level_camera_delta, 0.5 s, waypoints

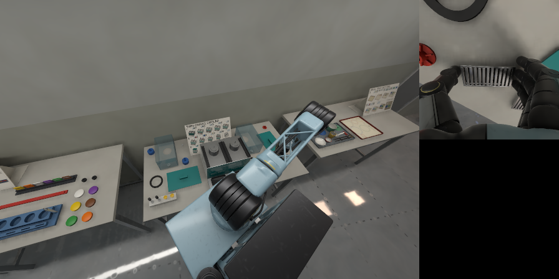R 545 1135 629, 1 100 1, 53 -1 85, 118, tips 0 -74 176, 30 65 178, 0 68 178, -30 67 178. Base. Camera 1157, 0 78 63, 100 0 0

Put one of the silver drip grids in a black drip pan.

R500482500501498500483t500510501i500494500m500493500r500492500
